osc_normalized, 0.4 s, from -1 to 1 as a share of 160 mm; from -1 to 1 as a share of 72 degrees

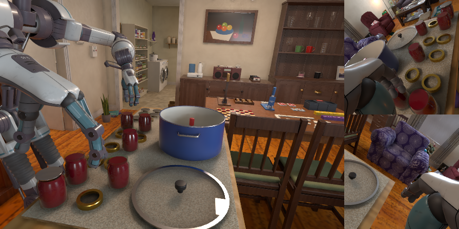R 601 -562 264, 0 0 -100, 100 0 0, 119, tips 21 -14 152, 34 130 154, 9 130 155. L 461 173 154, 0 0 -100, -70 72 0, 60, tips 22 -18 153, 34 -98 155, 9 -99 154. Base. Camera 838 -847 442, -13 94 -32, 99 15 4

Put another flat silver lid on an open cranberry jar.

[0.000, 0.000, 0.000, 0.000, 0.000, 0.000, -1.00, 0.000, 0.000, 0.000, 0.000, 0.000, 0.000, 0.000, 0.000, 0.000, 0.003, 0.564, -0.217, -0.001, 0.003, -0.008, -0.02, 0.000, 0.000, 0.000, 0.000, 0.000, 0.000, 0.000, 0.000, 0.000, 0.000, 0.000, 0.000]
